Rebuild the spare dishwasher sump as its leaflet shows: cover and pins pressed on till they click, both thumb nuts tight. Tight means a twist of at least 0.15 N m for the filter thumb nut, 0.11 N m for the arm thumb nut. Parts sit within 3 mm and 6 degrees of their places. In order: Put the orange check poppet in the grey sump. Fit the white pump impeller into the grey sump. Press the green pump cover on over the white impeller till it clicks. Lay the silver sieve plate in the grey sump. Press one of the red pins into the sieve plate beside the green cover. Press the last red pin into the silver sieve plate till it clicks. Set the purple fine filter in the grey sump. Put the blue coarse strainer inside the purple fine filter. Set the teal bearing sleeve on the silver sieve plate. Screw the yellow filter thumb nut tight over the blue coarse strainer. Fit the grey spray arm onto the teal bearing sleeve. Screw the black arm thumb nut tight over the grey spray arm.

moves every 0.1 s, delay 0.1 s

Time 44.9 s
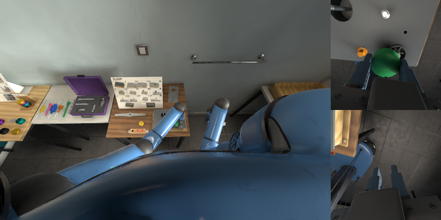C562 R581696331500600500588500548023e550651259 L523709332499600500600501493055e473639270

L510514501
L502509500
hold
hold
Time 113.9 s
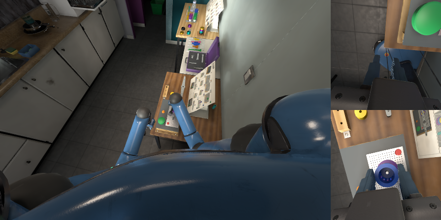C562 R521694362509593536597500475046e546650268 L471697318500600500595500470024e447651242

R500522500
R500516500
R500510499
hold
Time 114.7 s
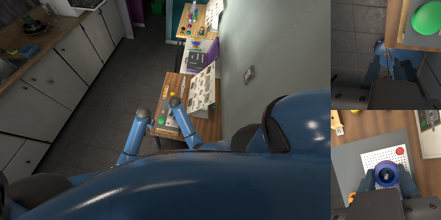C562 R521703362509593536597500475046e546650267 L471697318500600500595500470024e447651242

R500500500
hold
hold
hold
R500500500500500500511
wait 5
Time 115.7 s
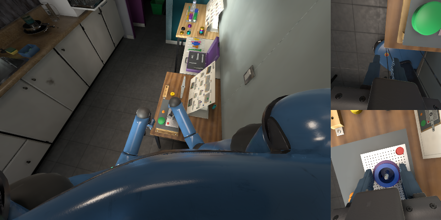C562 R521703362509593536597500474057e546650267 L471697318500600500595500470024e447651242

R500499500
R500492499500499500500
R500484498500499501500
R503480492500497502500
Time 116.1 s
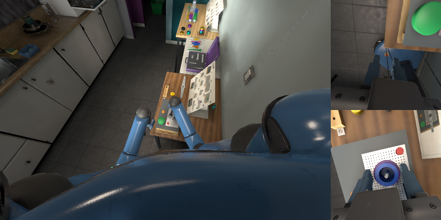C562 R521700361509593536597501475057e546650267 L471697318500600500595500470024e447651242

R507478484500495504500
R521485477499495504500
R536495474498496502500
R546503474498497501500
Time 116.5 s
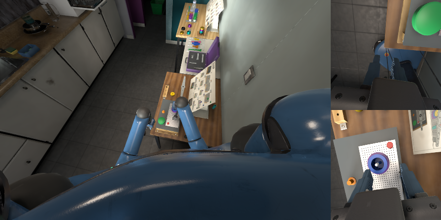C562 R527693354502593535598505482057e549651259 L471697318500600500595500470024e447651242

R549508477498498500500
R545510482498499499500
R539509486498499499500
R536509489
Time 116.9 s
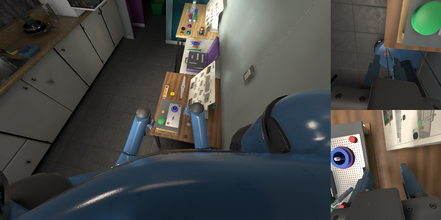C562 R547696344500594533599505485057e550650247 L471697318500600500595500470024e447651242

R535508490499499499500
R536508491498498499500
R536508492
R536507494499499499500
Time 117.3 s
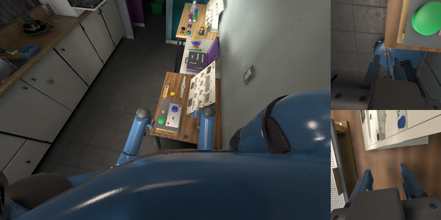C562 R563700340499595531599505487057e547650244 L471697318500600500595500470024e447651242

R536507496499498499500
R536507497499498499500
R536506498500499498500
R536505500501499498500
